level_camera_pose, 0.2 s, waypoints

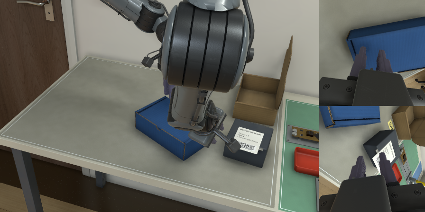R 167 600 753, 34 72 61, 48 -69 55, 30. L 58 626 990, 5 100 -8, 42 -10 -90, 24. Base. Camera 1540, 2 57 82, 100 -3 0
R542650438534572561548431555030 L514657497505600492542490410024 B500500500

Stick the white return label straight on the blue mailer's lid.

R547652435536562570537422551030 L509656496504600496555495417024
